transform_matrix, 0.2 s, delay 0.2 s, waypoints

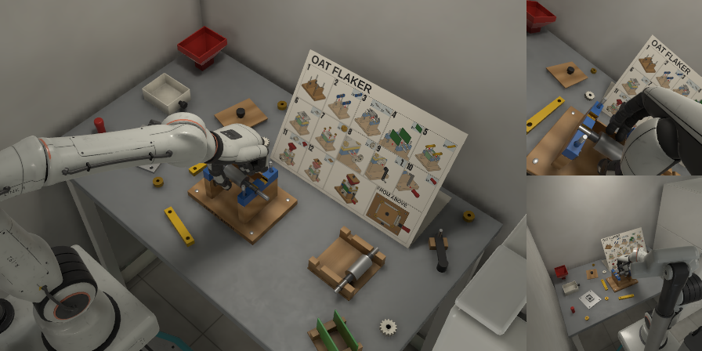R 510 -48 967, 4 -1 -100, 100 -1 4, 43, tips 21 34 177, 34 99 179, 9 98 178, -14 58 91, -31 57 83. Base. Camera -110 -724 2101, 45 43 -78, 67 -74 -2
matrix: 0.011 0.999 0.043 0.510 1.000 -0.011 -0.007 -0.048 -0.007 0.043 -0.999 0.967; gripper: 0.043; thumb: 0.021 0.034 0.177; index: 0.034 0.099 0.179; middle: 0.009 0.098 0.178; ring: -0.014 0.058 0.091; little: -0.031 0.057 0.083
base: 0.000 0.000 0.000

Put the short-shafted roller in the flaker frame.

matrix: 0.012 0.999 0.043 0.510 1.000 -0.011 -0.005 -0.048 -0.004 0.043 -0.999 0.997; index: 0.034 0.099 0.178; ring: -0.014 0.057 0.094; little: -0.030 0.057 0.083
base: 0.000 0.001 0.000
